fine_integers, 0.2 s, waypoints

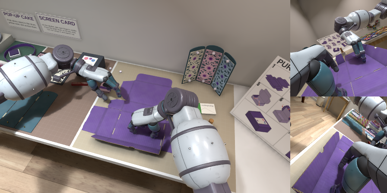R 627 -231 23, 1 0 -100, -3 100 0, 36, tips 21 19 154, 22 96 154, 8 55 93. L 743 -52 67, -11 -49 -86, -7 87 -49, 35, tips 21 -20 153, 21 -96 155, 9 -54 93. Base. Camera 236 -320 745, 62 14 -77, 26 -97 3
62706,-23122,2252,-424,31275,-61,3574,2086,1925,15366,2157,9621,15433,825,5457,9309,74294,-5246,6694,656,-29180,7639,3491,2110,-1987,15317,2128,-9619,15454,852,-5417,9260,0,0,0

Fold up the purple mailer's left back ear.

62703,-23120,1052,-420,31288,-46,3571,2038,1894,15356,2135,9610,15407,814,5492,9279,74488,-5151,4701,674,-29130,7734,3450,2083,-1996,15353,2128,-9608,15451,852,-5425,9259,-3,5,1
